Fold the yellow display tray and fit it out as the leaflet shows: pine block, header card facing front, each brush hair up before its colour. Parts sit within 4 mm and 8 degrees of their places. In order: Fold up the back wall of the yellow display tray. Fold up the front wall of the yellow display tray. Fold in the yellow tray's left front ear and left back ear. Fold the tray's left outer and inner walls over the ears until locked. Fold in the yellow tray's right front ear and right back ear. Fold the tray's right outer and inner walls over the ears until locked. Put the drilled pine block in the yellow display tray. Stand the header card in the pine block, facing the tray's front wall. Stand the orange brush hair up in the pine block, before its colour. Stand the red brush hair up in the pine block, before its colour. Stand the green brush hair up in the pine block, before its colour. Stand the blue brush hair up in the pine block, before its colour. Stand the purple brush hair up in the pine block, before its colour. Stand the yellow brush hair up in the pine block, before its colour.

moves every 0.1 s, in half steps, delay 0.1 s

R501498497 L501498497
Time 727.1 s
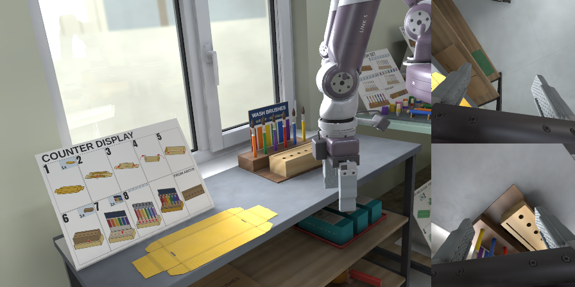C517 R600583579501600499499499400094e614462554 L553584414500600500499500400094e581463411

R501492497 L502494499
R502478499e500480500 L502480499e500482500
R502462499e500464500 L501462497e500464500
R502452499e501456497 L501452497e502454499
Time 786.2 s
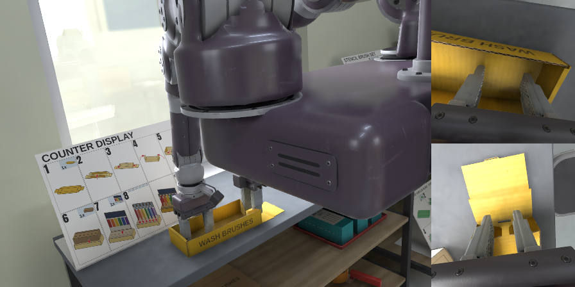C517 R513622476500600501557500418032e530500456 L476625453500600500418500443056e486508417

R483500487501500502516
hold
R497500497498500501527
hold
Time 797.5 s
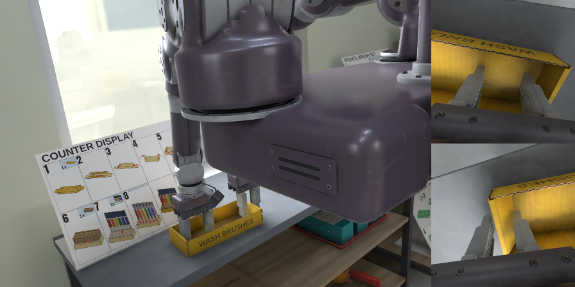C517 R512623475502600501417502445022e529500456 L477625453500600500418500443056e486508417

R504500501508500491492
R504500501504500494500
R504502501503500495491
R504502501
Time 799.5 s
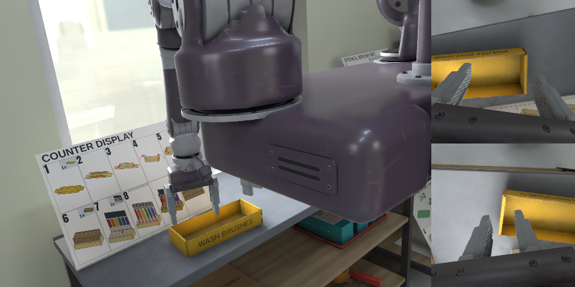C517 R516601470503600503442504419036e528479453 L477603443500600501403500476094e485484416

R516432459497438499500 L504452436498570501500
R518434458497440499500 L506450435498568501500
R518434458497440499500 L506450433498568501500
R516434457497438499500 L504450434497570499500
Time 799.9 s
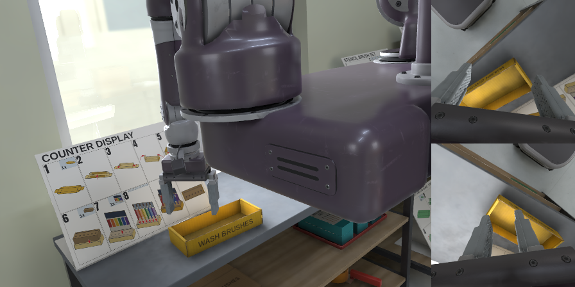C517 R519586461501600503484503401036e530463449 L478592429499600501404499528094e484469411

R516434457497440499500 L504450434497570499500
R516434459496440499500 L504450434500570500500
R516434459496438499500 L504454440500564500500
R516434457497438499500 L504472461497540499500
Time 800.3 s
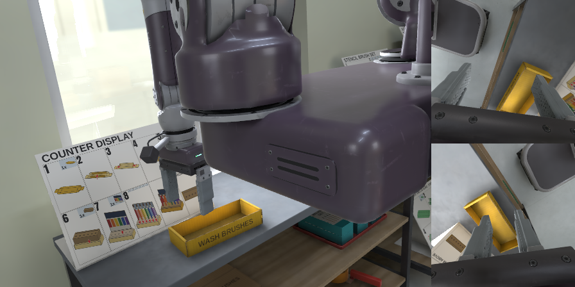C517 R522572453500600501530501405036e533448442 L479581415500600501431499573094e483457404

R517438461498444501500
R511460475498464501500
L500498500500500500500
L500498500
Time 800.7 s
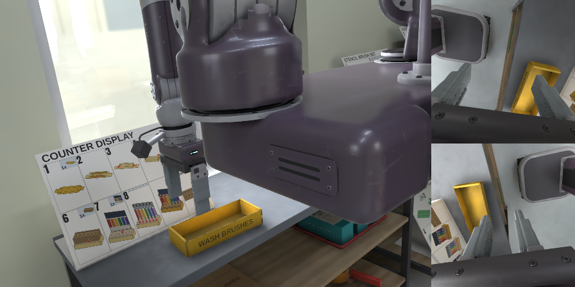C517 R524561446499600500560501420036e538437435 L479579412500600500440500580094e483453402

hold
hold
B501496500
B504488500
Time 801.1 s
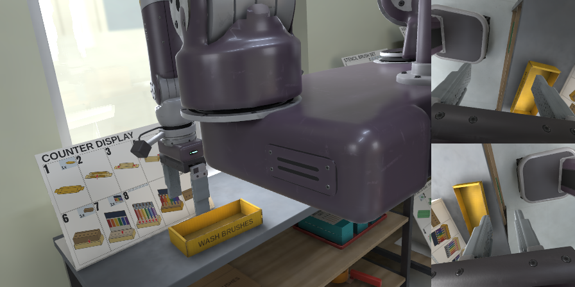C517 R524562446500600500560500420036e538437435 L479579412500600500440500580094e483453402

B507479501
B509471502
B511463502
B514456501
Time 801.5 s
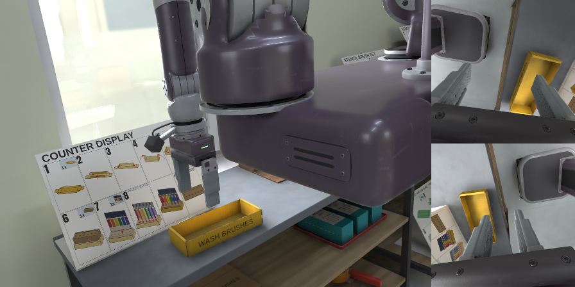C517 R530562455500600500560500420036e543437442 L485579421500600500440500580094e488453409

B516451502
B517446502
B518441502
B520438503
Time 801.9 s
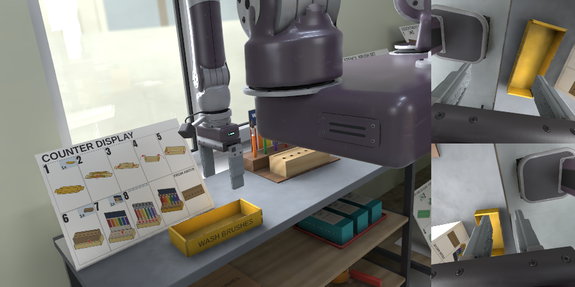C517 R544562474500600500560500420036e556437461 L498579440500600500439500580094e501453427

B521435503
B521434502
B520435502
B520437503
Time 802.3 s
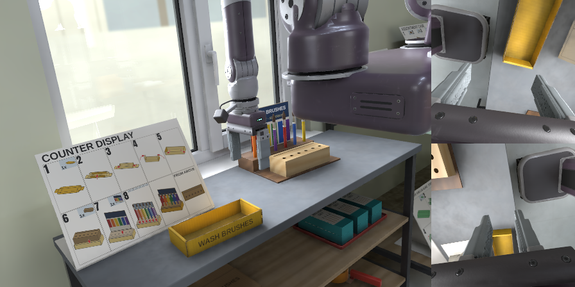C517 R561562499500600500561500421036e573437485 L516579464500600500439500579094e517453451

B519439503
B518442502
B517448502
B515453502
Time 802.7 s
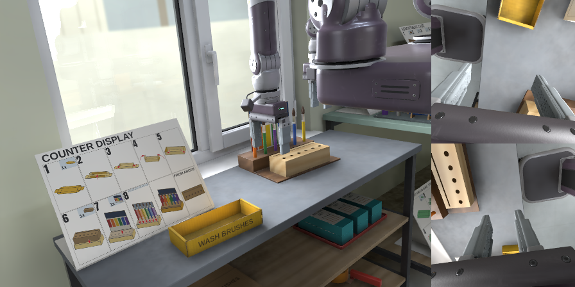C517 R576562522500600500562500421036e588437508 L531579486500600500438500579094e533453474

B513460502
B511467501
B508474501
B505483501
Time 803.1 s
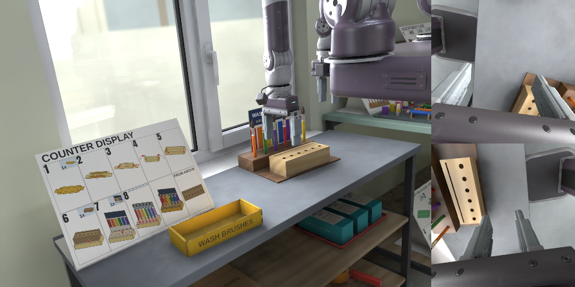C517 R585562536500600500562500422036e599437524 L541579501500600500438500578094e544453489

B502492500
hold
hold
hold
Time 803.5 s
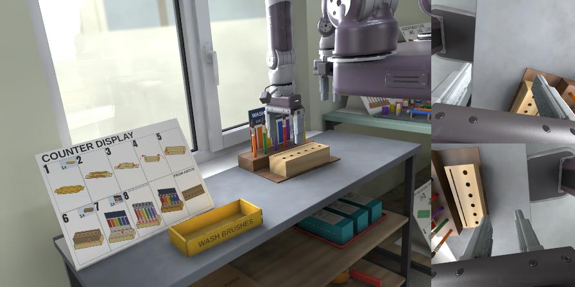C517 R587562539500600500562500422036e601437528 L543579503500600500438500578094e547453493

hold
hold
hold
hold
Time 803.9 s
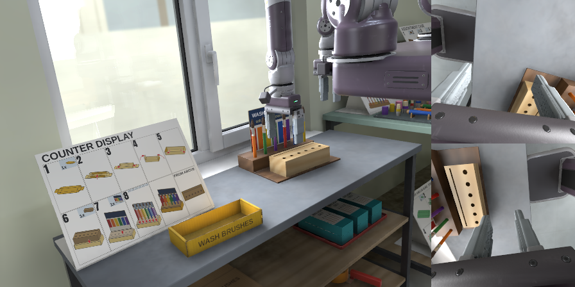C517 R587562539500600500562500422036e601437528 L542579503500600500438500578094e547453493

hold
R485500538500502500500 L504504524500502500500
R467500580500504500500 L506508551500504500500
R461500595500506500500 L505510561500504500500
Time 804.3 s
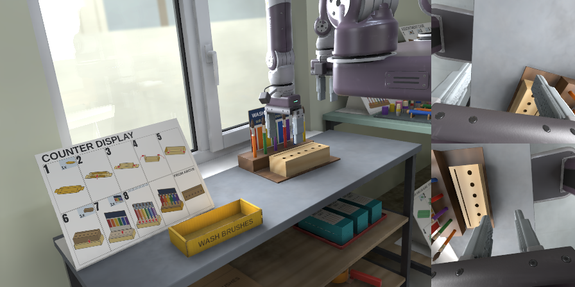C517 R585562544500600500561500421036e602438530 L543580507500600500439500579094e547454494

R463502594 L505510561500504500500
R462500592502504499500 L506508559500506500500
R462498590502506499500 L508508556
R462500590503506501500 L505508555503504501500
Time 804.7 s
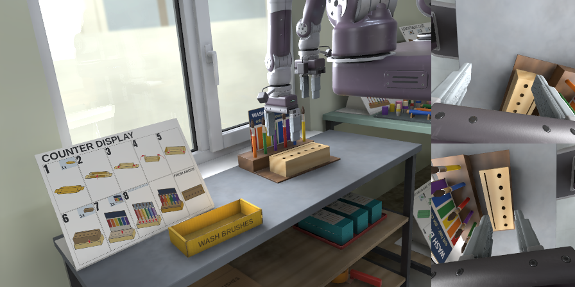C517 R576562565500600499558499419036e601444539 L544582521500600499442501581094e550458500

R458500591503504501500 L504508558503506501500
R452500587503504501500 L506510559
R444502579504504501500 L506510559502504499500
R425502554508504504500 L508510556502504499500
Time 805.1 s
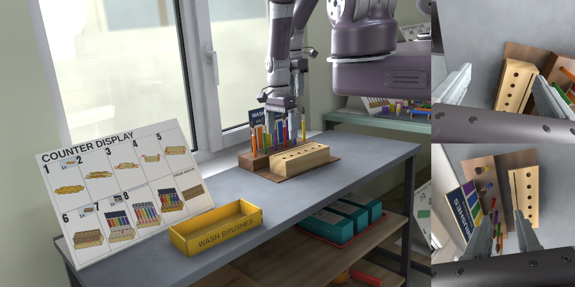C517 R567563583500600499556499417036e599455547 L545584532500600499444500583094e553464504

R407502526508502506500 L513510555502504499500
R401504500510502505500 L522512550
R403504487511500507500 L527514544
R439502488 L518510524
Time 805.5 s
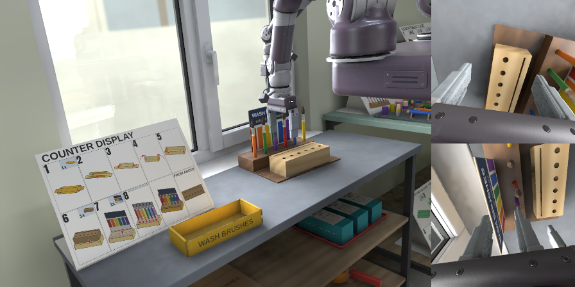C517 R549564591498600504554504416036e591468547 L548587545500600500446500584094e556471508

L506502506
hold
hold
L501498497500500500500
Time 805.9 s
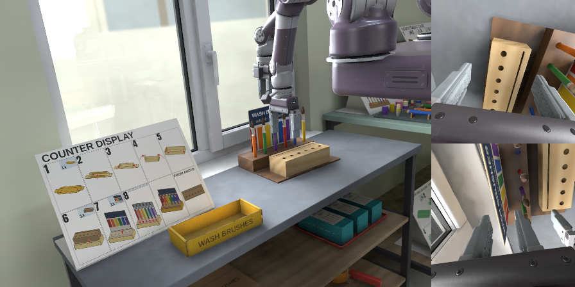C517 R541565590496600507554508416036e588472546 L550589549500600500446500584094e558474510

hold
R503502503500500500490 L511510507
R509512516500502500500 L531532526
R512520525 L544548538
R513524527 L550552543
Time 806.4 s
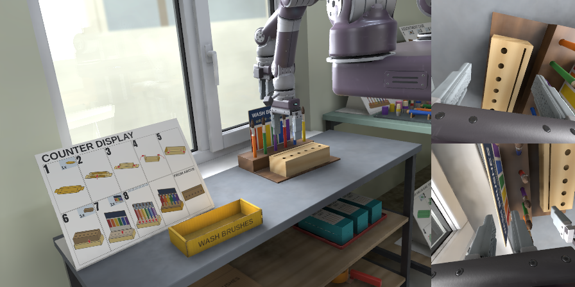C517 R542566591496600507553508416026e588474547 L553592551500600500446500584094e560478511

R511526520 L546552540
R505528509 L538552534
R503530501 L526552523
R502532499 L513552508
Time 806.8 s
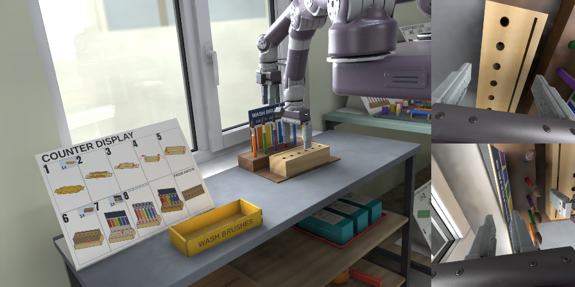C517 R544572596496600506553507416026e589481550 L563604560500600499446501584094e566495514

R501524497 L504538501
R499508498 L502516499
hold
hold
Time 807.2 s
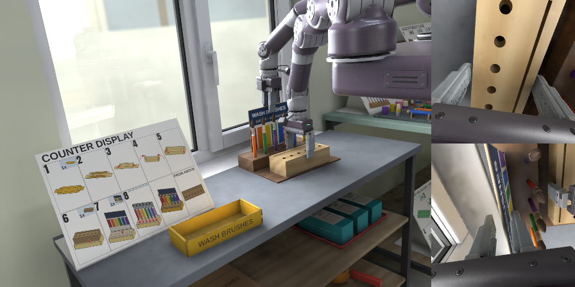C517 R544578597496600506553507416026e589485550 L565612562500600500446500584094e567505514

R501498496501500502474 L499498496500500500482
hold
L499498498
hold
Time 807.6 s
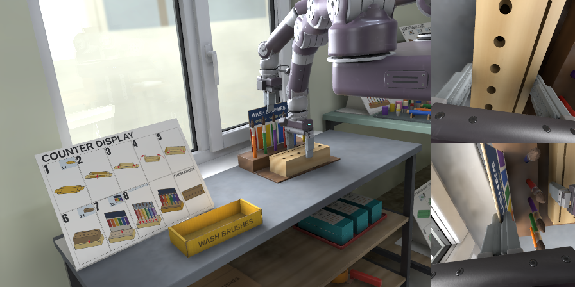C517 R544577596496600506553507416004e589485550 L565612562500600500446500584086e567505514

hold
hold
R498480501 L499456496
R501458497 L494420489
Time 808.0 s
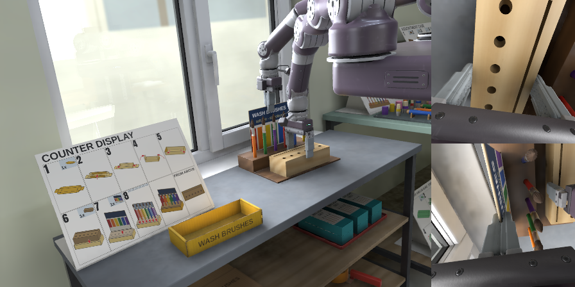C517 R544577595497600504553505416003e589486550 L565612562500600500446500584086e567505514

R505432490 L480422464
R509418482507500502500 L466450433
R514408472512500505500 L457472417
R521406462516500510500 L453488412498498501500
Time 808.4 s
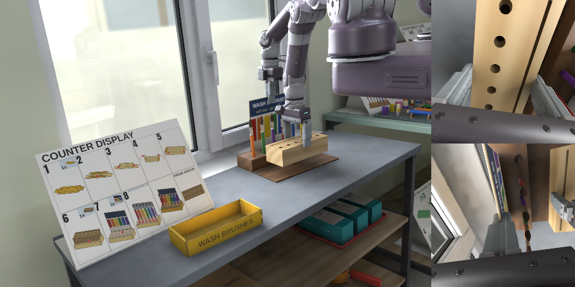C517 R546566594495600507553508416002e590471548 L561599554500600501446500584086e564485513

R524404457516500512500 L453494412
R526406456518500511500 L455492414500498500500
R526406458518500509500 L455494412
R528410455516500510500 L453494412498498501500
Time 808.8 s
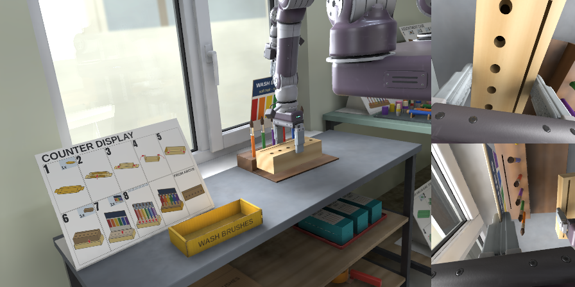C517 R550546586486597521552525418002e598445537 L550598536500600501445499584086e556477508

R531424446513500508500 L453494414
R540442437511500507500 L453496414498498501500
R548470426505500503500 L455496414498496501500
R555496417499500498500 L455496414e438492472
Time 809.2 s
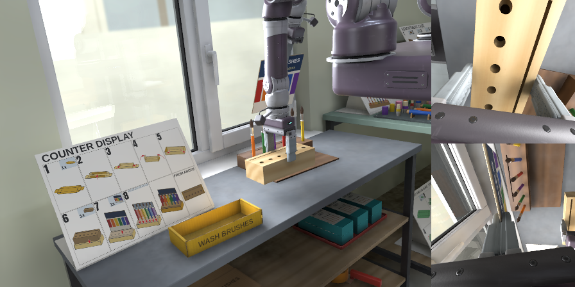C517 R558530574479593531550537422002e609429524 L539598517500600500444500583086e545473502

R564516418492498494500e518486477 L453496414500498500500e429494475
R570530425487498492500 L457496419
R573540432486496490500 L474496452
R576546436483494487500 L493496483
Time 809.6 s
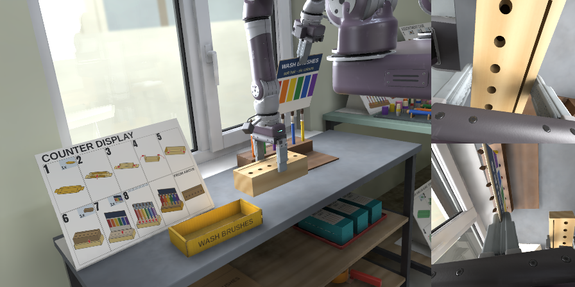C517 R571532557482595527551533421002e616422517 L529598498500600501443500582086e531471495

R578548437483494487500
R579548439483494487500
R578548437481494487500
R576548436481494487500e495516512
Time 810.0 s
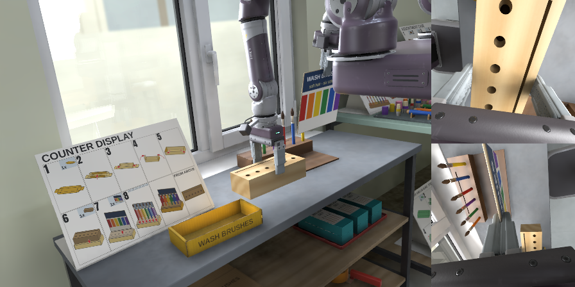C517 R585541545489598517557520420002e616423517 L528598496500600500443500582086e529471494

R575546438483494487500
R571542441486496488500
R545524464491498492500
L502496499
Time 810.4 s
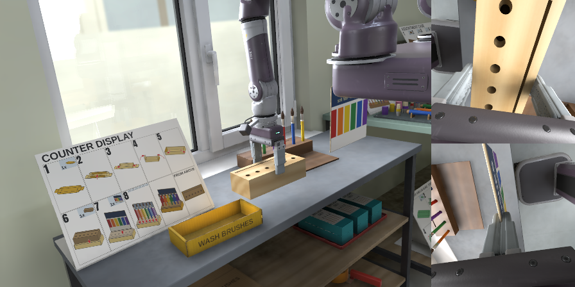C517 R603553531499600502562502421002e614427521 L528598496500600500443500582086e530471494

R503500497
hold
hold
B498505500
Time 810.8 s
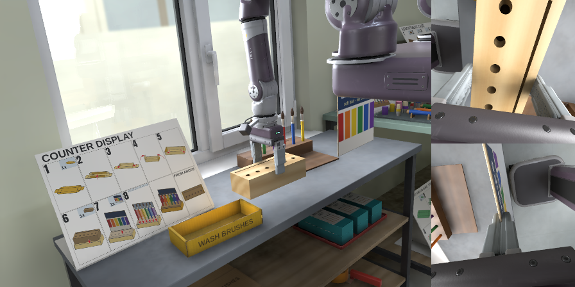C517 R605554529500600500562500421002e613428522 L528598496500600500443500582086e530471494

B494515500
B490525500
B486534500
B482542500
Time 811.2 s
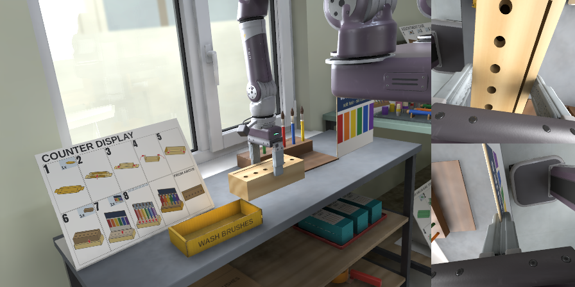C517 R603554525500600500562500421002e610428516 L526598491499600500443500582086e527471488

B479550499
B477554499
B476558500
B475560500
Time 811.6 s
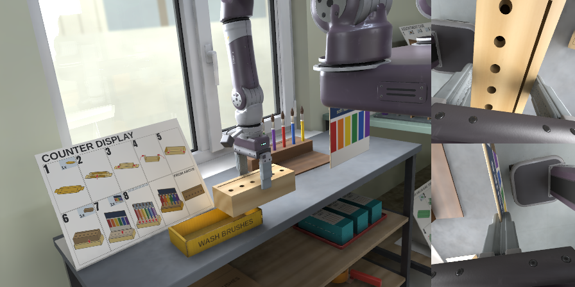C517 R593554506500600500562500421002e599428496 L516598473500600500443500582086e516471468

B475560500
B476558500
B478555499
B480549499
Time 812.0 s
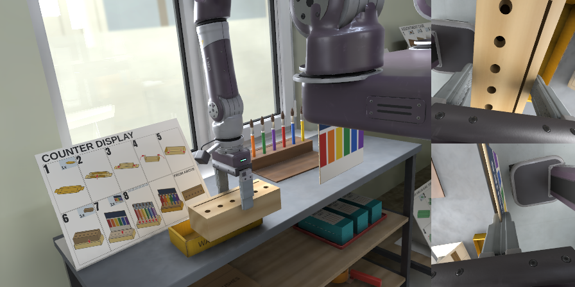C517 R577554478500600500562500421002e586428471 L500598445500600500443500582086e502471443

B483542500
B486534500
B489525500
B494514500
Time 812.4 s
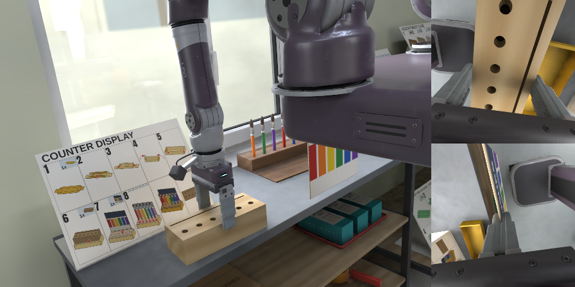C517 R567554462500600501562500421002e575428453 L491598429500600500443500582086e492471425

hold
hold
hold
hold
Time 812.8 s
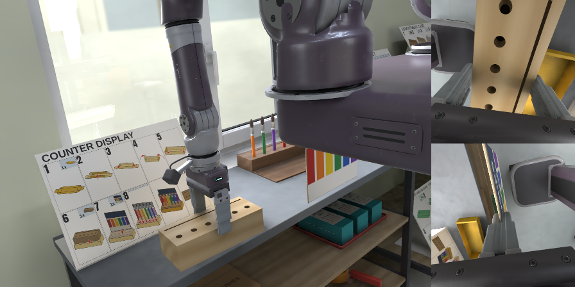C517 R565554457500600500562500421002e574428450 L488598424500600500443500582086e490471422

R500496494
hold
hold
hold
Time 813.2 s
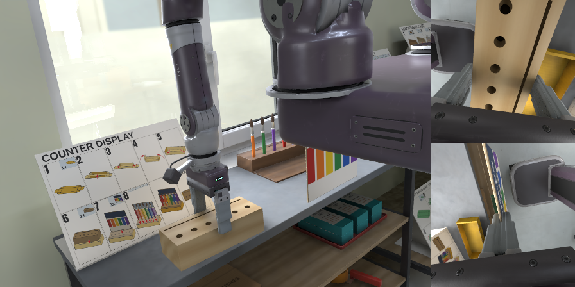C517 R565554457500600500562500421002e574428450 L488598424500600500443500582086e490471422

L502496537498500501500
L503494575497502499500e521500539
L507494592497502497500e529506543
L505494599496502499500e533514538
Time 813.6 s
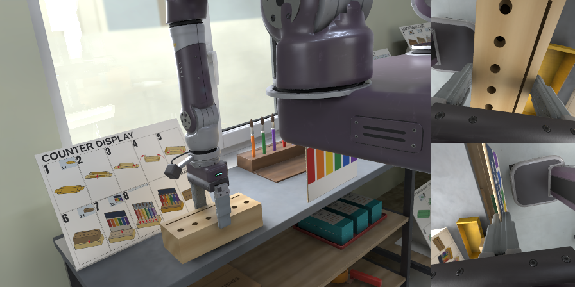C517 R565554457500600500562500421002e574428450 L489598432501600499444502583086e492471426

L499492601490502503500e535520537
L495488596485500505500
L494496571487500506500
L496512539495502504500
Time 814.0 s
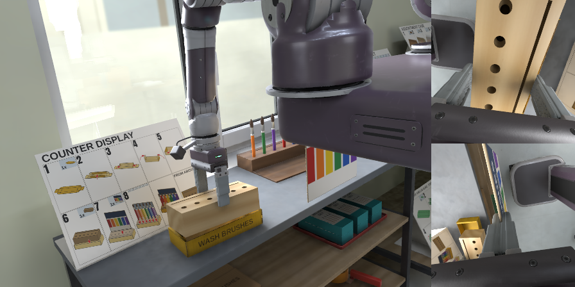C517 R565554457500600500562500421002e574428450 L489597454500599489444509582086e500476434

L499520515499500503500
L501516504
L509508501
L516500505
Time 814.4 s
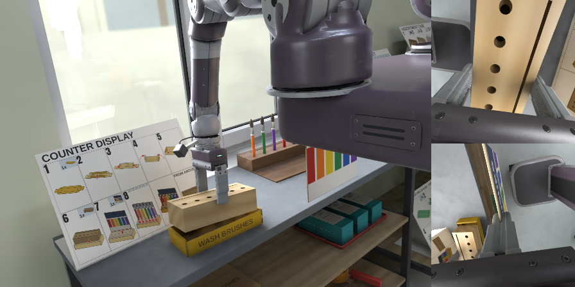C517 R565554457500600500562500421002e574428450 L488601460498599486444511582086e502483437

L513502506504500494500
L500510500508502487500
L490510501506500487500
L488502508504500494500
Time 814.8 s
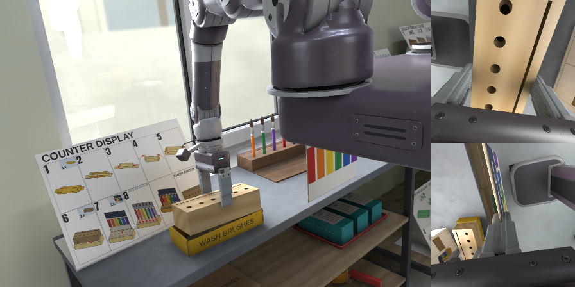C517 R566554457500600500562500421002e574428450 L490603461503599489445511583086e501485437

L494502506509500503500
L501510497516500512500
L506508494514500510500
hold
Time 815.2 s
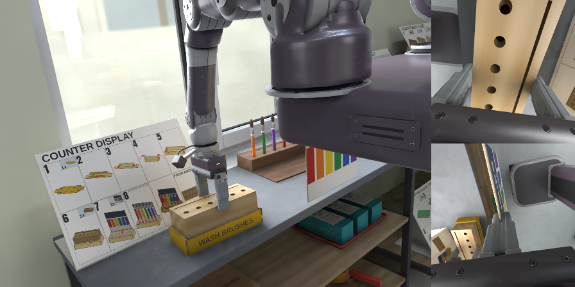C517 R565554457500600500562500421002e574428450 L488605462501600497444503583086e500486436

L501494497
hold
hold
L501512497
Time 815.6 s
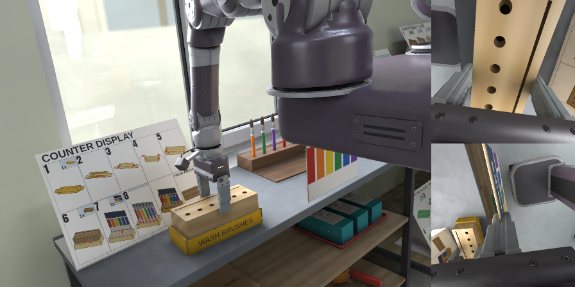C517 R565554457500600500562500421002e574428450 L489606462500600499444501583086e500485436

L501532496
L501534496
L501524497502500499510
L501510497
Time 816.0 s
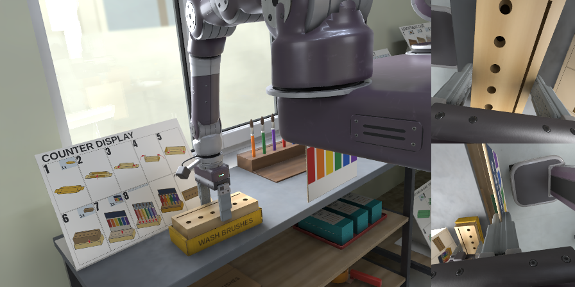C517 R565554457500600500562500421002e574428450 L489611462500600499444501583086e500491436

hold
hold
hold
L500462500
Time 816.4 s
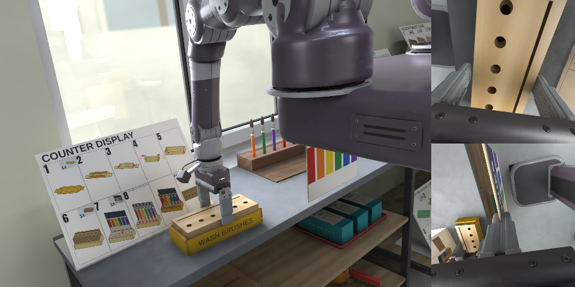C517 R565554457500600500562500421002e574428450 L489613462500600500444500583094e500492436

L498424494500496500500
L493416465500474500500
R495498497 L484426436498450501500
R458498505e486508494 L478432425498438501500
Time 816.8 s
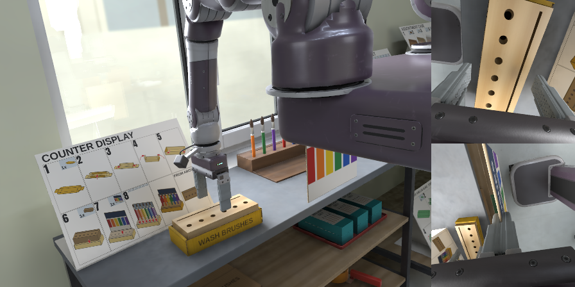C517 R565554457500600500562500421002e573428450 L488601459500600500438500578094e499479434

R419498516e471512488 L479432423500438500500
R403498519e464516493 L479432423499438498500
R401500517e459520496 L477432423499436498500
R401500519 L479432421497436499500
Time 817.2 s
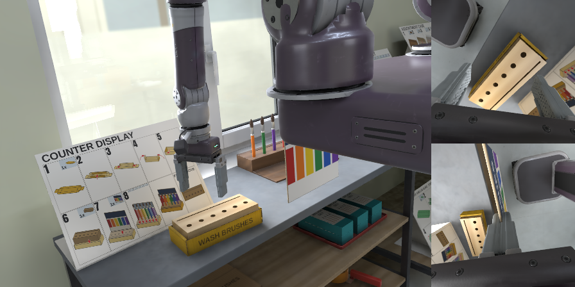C517 R551554460501600500562500421002e568430448 L483586442500600501409499542094e494462425

R403498519 L482436426498442501500
R402498517 L491460452498464501500
R402500515501502504500
R401500513501504502500
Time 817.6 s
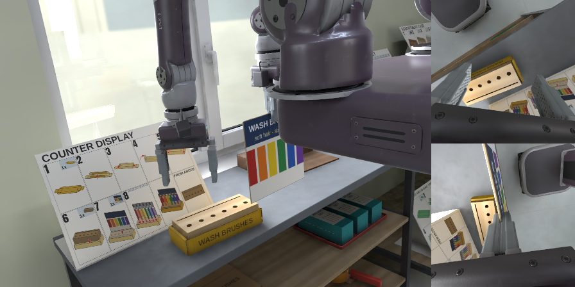C517 R529554465501600500562500421002e558436448 L479574428499600501400499504094e491450414

R402498509499504503500
R403498504499506504500
R401498500501506504500 L501496497500498500500
R401498500501506502500
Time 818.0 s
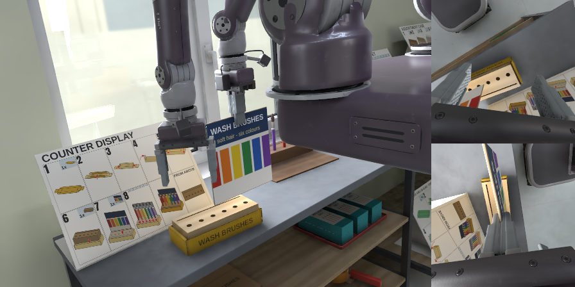C517 R507555467501600500559499419002e549445448 L479574428500600500400500503094e491450414

R408502500501506502500
R435516500
R466526500499502504500
R490518501
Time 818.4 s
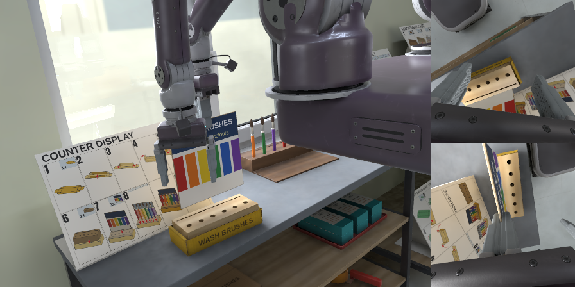C517 R488556467501600500556500417002e539457447 L479574428500600500400500502094e491450414

R500504500501502502500
L504498499
hold
hold
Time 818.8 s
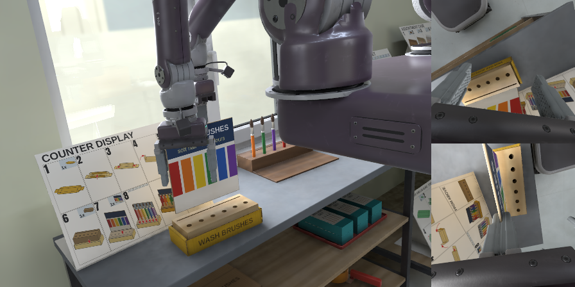C517 R486559467500600500555500416002e538460447 L479574428500600500400500502094e491450414

hold
R504498501 L504498501
hold
R504496501
hold
